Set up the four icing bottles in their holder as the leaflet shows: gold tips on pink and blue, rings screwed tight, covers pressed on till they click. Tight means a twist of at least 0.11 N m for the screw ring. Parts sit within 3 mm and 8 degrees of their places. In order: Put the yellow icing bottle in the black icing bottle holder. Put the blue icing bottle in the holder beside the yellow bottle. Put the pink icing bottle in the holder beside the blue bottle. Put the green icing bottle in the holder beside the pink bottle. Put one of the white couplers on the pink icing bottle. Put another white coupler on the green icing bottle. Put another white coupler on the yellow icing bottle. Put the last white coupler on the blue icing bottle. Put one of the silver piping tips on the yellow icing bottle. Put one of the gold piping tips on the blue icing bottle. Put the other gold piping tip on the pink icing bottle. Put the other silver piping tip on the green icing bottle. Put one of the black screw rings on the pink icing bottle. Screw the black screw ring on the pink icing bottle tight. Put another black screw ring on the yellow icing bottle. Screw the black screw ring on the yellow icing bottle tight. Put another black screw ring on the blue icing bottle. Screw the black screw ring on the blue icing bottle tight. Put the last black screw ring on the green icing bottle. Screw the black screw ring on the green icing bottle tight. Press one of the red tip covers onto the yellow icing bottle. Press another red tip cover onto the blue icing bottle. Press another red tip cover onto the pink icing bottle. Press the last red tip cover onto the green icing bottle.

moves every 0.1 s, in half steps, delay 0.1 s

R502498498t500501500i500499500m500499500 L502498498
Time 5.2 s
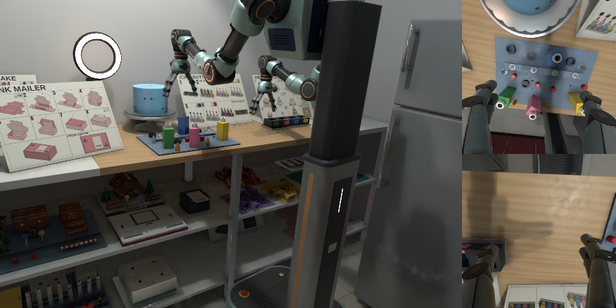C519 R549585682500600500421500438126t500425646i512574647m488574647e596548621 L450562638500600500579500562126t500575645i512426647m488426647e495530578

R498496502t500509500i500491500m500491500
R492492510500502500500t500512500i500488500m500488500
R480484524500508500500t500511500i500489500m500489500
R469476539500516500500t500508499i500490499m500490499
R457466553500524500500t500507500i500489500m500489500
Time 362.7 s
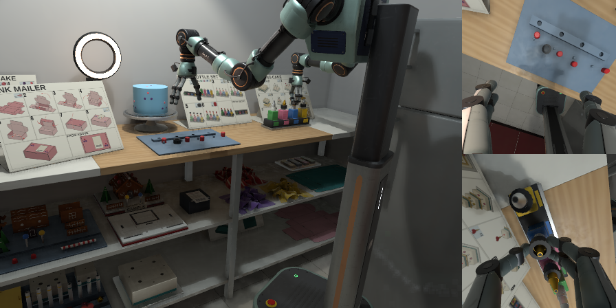C519 R598581740499600498527498404023t500479645i512520646m488519646e641521674 L462562601500600500559500581126t500575645i512426647m488426647e521530554

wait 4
R502498498
R502500498
R499502496
R499504496
R501504496
R502502498
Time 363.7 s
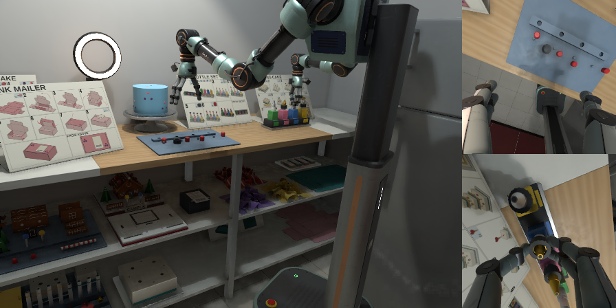C519 R598582740499600497527498404023t500479645i512520646m488519646e641522673 L462562601500600500559500581126t500575645i512426647m488426647e521530554

R501502496
R501502496
hold
hold
R502498498500524500500t500524490i500481493m500480492
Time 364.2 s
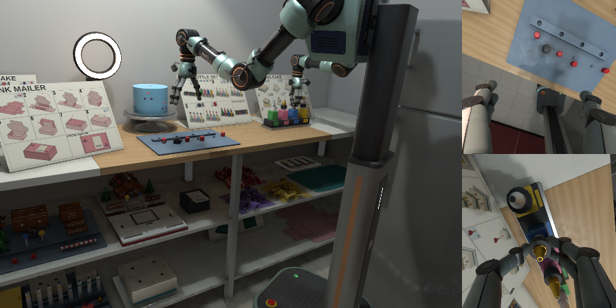C519 R598583740499600498527498404023t500479645i512520646m488519646e640522673 L462562601500600500559500581126t500575645i512426647m488426647e521530554

R502498498500554500500t500526488i500479492m500479491
R503498495500582500500m500478491
R503498495500600500500
R503498495500610500500t500527488i500479492
R503498495500612500500
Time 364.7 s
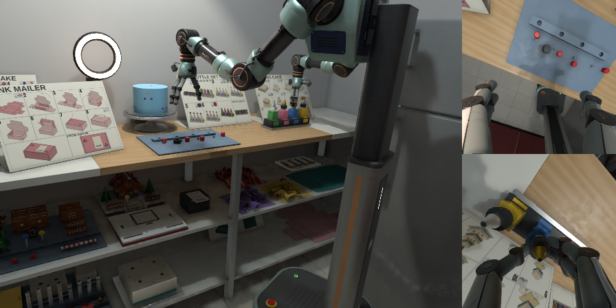C519 R598584740498600498462498407023t500479645i512519646m488519646e642522673 L462562601500600500559500581126t500575645i512426647m488426647e521530554

R501498496500610500500
R501498496500610500500
R501498494500612500500
R501498494500612500500
R501498494500610502500
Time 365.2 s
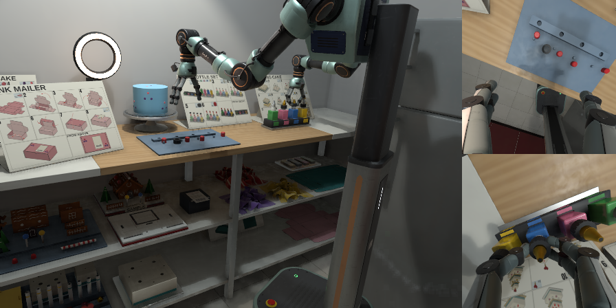C519 R598584740498600501401498485022t500479645i512519646m488519646e644522672 L462562601500600500559500581126t500575645i512426647m488426647e521530554

R499498494500610502500
R499498496500614500500
R499500496500616500500
R499500496500616500500
R499498494500616500500
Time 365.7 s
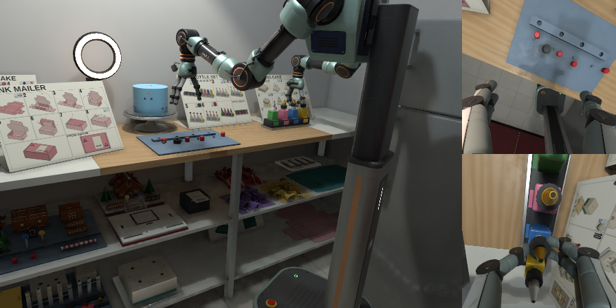C519 R598584739500600503446497584022t500480645i512519646m488519646e644523672 L462562601500600500559500581126t500575645i512426647m488426647e521530554

R499498496500616500500
R499498496500618502500
R500498498500618502500
R500498498500616500500
R498498498500616500500
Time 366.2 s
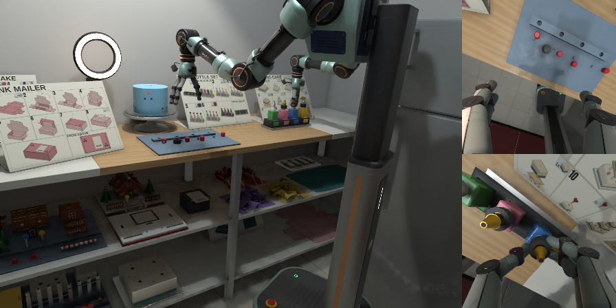C519 R598584739501600502539498592022t500480645i512519646m488519646e642523672 L462562601500600500559500581126t500575645i512426647m488426647e521530554

R500498498500616500500
R500498498500616500500
R500498498500616500500
R500498498500614502500
R502498498500614502500
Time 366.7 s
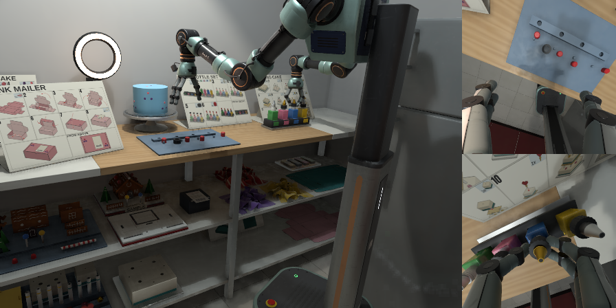C519 R597584740502600499600498497022t500480645i512519646m488519646e639523673 L462562601500600500559500581126t500575645i512426647m488426647e521530554

R502498500500600500500
R502498498500580500500
R502498498500552500500
R502498498500532500500
R502498498500516500500
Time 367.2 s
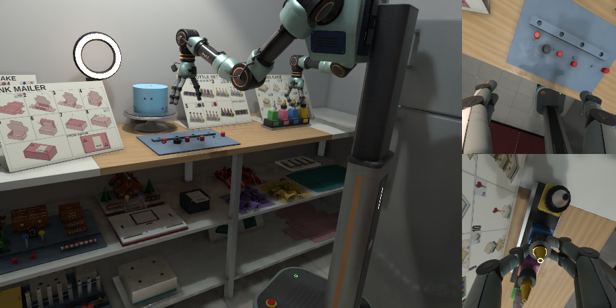C519 R597584740501600498579498438022t500479645i512519646m488519646e639522673 L462562601500600500559500581126t500575645i512426647m488426647e521530554

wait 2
Rt500520492i500483494m500483494
Rt500507498i500494499m500494499
Rt500499500i500501500m500501500
Rt500498500i500502500m500502500
Rt500497500i500503500m500503500
R501498496500494500500t500497500i500504500m500504500
R501498496500474500500t500494500i500506500m500507500
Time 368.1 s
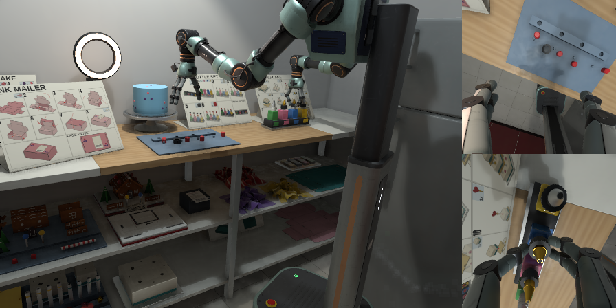C519 R597584740501600498578498437029t500476646i512522646m488522647e639522673 L462562601500600500559500581126t500575645i512426647m488426647e521530554

R499498496502448500500t500496500
R499496496502418500500i500503500m500503500
R499496494500396500500
R501496494500386500500
R501496494500380500500
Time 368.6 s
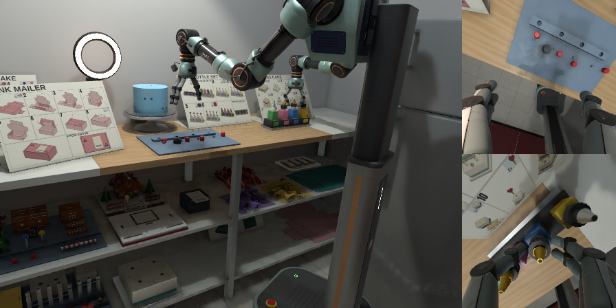C519 R597584740502600499600498500039t500471646i512527647m488528647e639523673 L462562601500600500559500581126t500575645i512426647m488426647e521530554

R501496496500382500500
R501498496500380500500
R501498496502380500500
R503496495502382500500
R503496495500384500500
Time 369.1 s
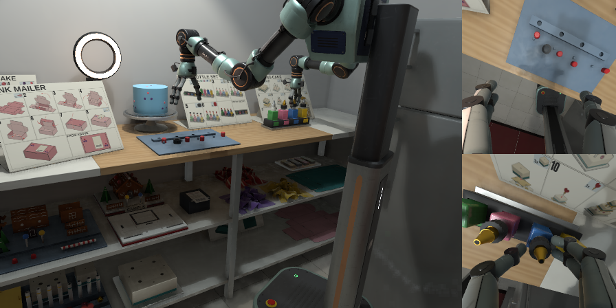C519 R597584739502600502535497594039t500471646i512527647m488527647e642523672 L462562601500600500559500581126t500575645i512426647m488426647e521530554

R503496495500382500500
R502498498500386500500
R502498498500388500500
R504496497500388500500
R504496497500388500500
